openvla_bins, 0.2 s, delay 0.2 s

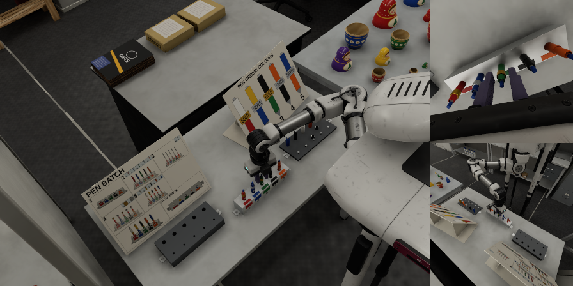R 178 133 1519, 13 63 77, 87 -45 21, 27. Base. Camera 1362, -13 -63 -77

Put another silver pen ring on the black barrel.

127 112 111 128 128 128 63 128 128 128
